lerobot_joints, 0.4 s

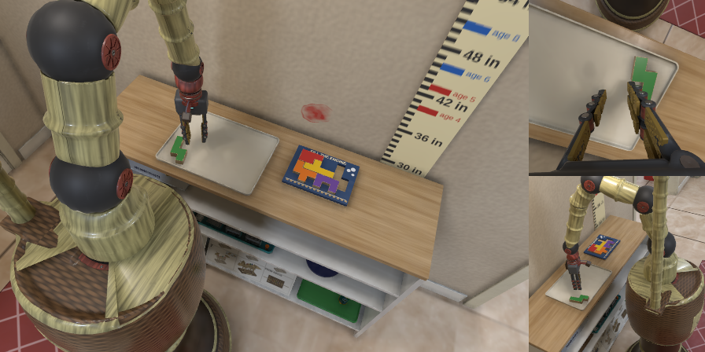R joints -12 19 44 99 -3 18 -9, 506 94 79, -1 -1 -100, -41 91 -1, 38. Torso joints 285. Base. Camera -176 -385 1010, 56 18 -81, 42 -91 8
{"j1.pos": -12.0, "j2.pos": 18.7, "j3.pos": 43.7, "j4.pos": 98.9, "j5.pos": -2.9, "j6.pos": 17.8, "j7.pos": -9.4, "grip.pos": 29, "t1.pos": 285.3, "forward.pos": 0.0, "left.pos": 0.0, "turn_left.pos": 0.0}

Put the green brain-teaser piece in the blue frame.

{"j1.pos": -19.0, "j2.pos": 20.3, "j3.pos": 43.6, "j4.pos": 97.3, "j5.pos": -1.4, "j6.pos": 17.8, "j7.pos": 4.7, "grip.pos": 29, "t1.pos": 285.2, "forward.pos": -0.1, "left.pos": -0.1, "turn_left.pos": 0.0}
